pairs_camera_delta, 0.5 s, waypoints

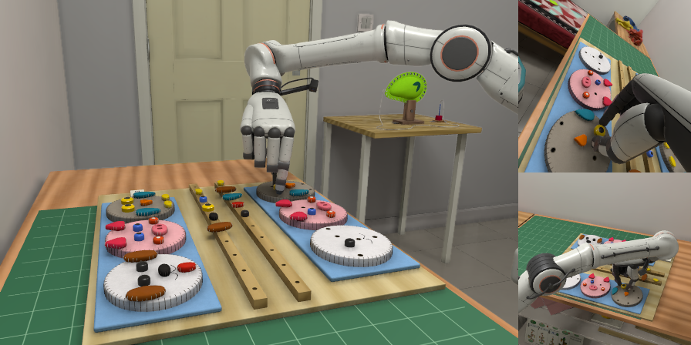R 41 20 940, 0 98 19, 5 19 -98, 10, tips 21 44 177, 22 88 179, 10 63 92, -15 60 82, -31 59 74. Base. Camera 321, 1 -96 -26

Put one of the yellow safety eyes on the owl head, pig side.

position x=+0 y=+1 z=+0 rotation rx=-0.1 ry=+0.0 rz=+0.0 grip=+17 thumb thumb_x=+0 thumb_y=-15 thumb_z=+0 index index_x=-1 index_y=+9 index_z=-1 middle middle_x=+0 middle_y=-2 middle_z=+10 ring ring_x=+0 ring_y=-2 ring_z=+10 little little_x=+1 little_y=-4 little_z=+6
